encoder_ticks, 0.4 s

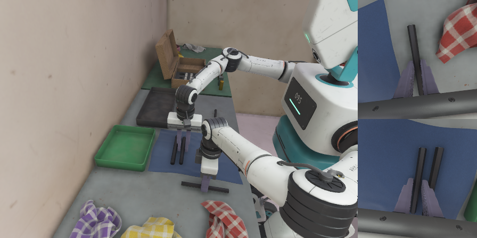R joints 98 5 -106 69 104 -79 -30, 518 -2 20, -1 0 -100, 100 1 -1, 20. L joints 106 41 -112 111 -83 75 -116, 422 173 17, 0 1 -100, 4 100 1, 16. Torso joints 268. Base. Camera 484 626 624, 7 -81 -58, -99 -12 4
3167,2109,838,2829,3231,1150,1706,20,3252,2514,769,3310,1105,2903,730,16,268,0,0,2048

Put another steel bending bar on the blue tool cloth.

3206,2109,847,2827,3262,1123,1700,20,3296,2510,793,3297,1157,2943,715,8,268,0,0,2048
